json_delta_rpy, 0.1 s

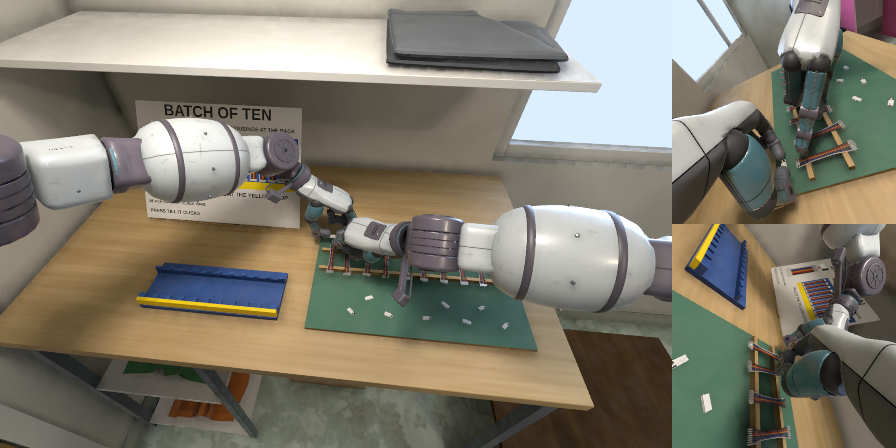R 678 -69 50, 41 -9 -91, 54 82 17, 0, tips 44 95 117, 39 131 153, 7 49 80. L 750 5 27, -10 -4 -99, -7 100 -3, 3, tips 24 -41 133, 27 -73 136, 9 -55 81. Base. Head 0 46. Camera 203 0 630, 70 0 -72, 0 -100 0

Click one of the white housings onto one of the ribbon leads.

{"right": {"position": {"x": -0.1, "y": 0.5, "z": -5.6}}, "left": {"position": {"x": -1.7, "y": 0.5, "z": -2.3}, "rotation": {"roll": 0.8, "pitch": -0.8, "yaw": 0.8}, "grip": 0.00, "index": {"index_x": -0.6, "index_y": -0.9, "index_z": 0.6}}}
